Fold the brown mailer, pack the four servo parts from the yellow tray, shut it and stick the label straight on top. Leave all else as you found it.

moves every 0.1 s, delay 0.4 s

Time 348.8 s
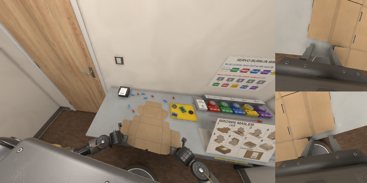C546 R571711292508594534597500476050e598643205 L470711317508594533597500476050e399642263

R469489507 L532489493
R469494509 L532494494
R469499509 L532500494
R469505507 L531505493
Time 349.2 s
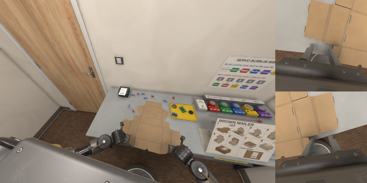C546 R564702294509594534597500476050e596645208 L477702316508594534597500476049e404644265

R472513505 L527513493
R478519505 L522518494
R485521503 L515521496
R492519502e496500509 L508519497
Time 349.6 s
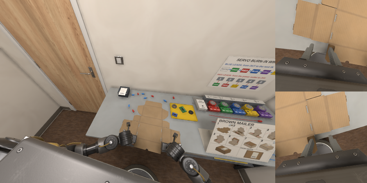C546 R551701297509594534597500476050e596645220 L489701313508594533597501476050e411644274

R496512500e498500505 L503512498
Re500500501
hold
hold
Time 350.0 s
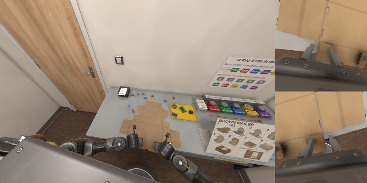C546 R544708299509594534597500476050e594645227 L498708311508594534597501476050e418645278

hold
hold
hold
hold
